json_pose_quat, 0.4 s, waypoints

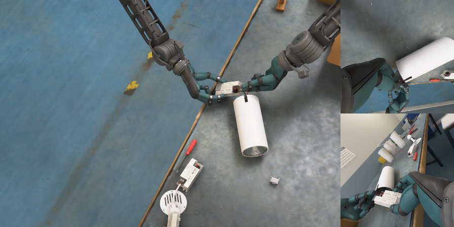R 468 211 37, -31 93 -19, 94 27 -22, 34, tips 16 21 124, 25 70 125, 7 70 125, -10 44 56. L 463 290 86, 58 -79 -17, 13 -11 98, 0, tips 11 -42 125, 17 -50 125, 7 -44 68, -10 -41 60. Base. Camera 1242 498 1352, -42 -27 -87, -42 90 -8
{"right": {"position": [0.468, 0.211, 0.037], "rotation": [0.555, -0.517, -0.570, -0.315], "gripper": 0.034, "thumb": [0.016, 0.021, 0.124], "index": [0.025, 0.070, 0.125], "middle": [0.007, 0.070, 0.125], "ring": [-0.010, 0.044, 0.056]}, "left": {"position": [0.463, 0.290, 0.086], "rotation": [0.616, 0.723, 0.253, 0.187], "gripper": 0.000, "thumb": [0.011, -0.042, 0.125], "index": [0.017, -0.050, 0.125], "middle": [0.007, -0.044, 0.068], "ring": [-0.010, -0.041, 0.060]}, "base": [0.000, 0.000, 0.000]}

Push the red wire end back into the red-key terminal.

{"right": {"position": [0.468, 0.211, 0.038], "rotation": [0.563, -0.515, -0.567, -0.310], "gripper": 0.019, "thumb": [0.020, 0.059, 0.110], "index": [0.022, 0.050, 0.118], "middle": [0.006, 0.052, 0.118]}, "left": {"position": [0.464, 0.290, 0.088], "rotation": [0.617, 0.721, 0.252, 0.187], "thumb": [0.015, -0.049, 0.123], "index": [0.018, -0.045, 0.124], "middle": [0.007, -0.044, 0.067]}}
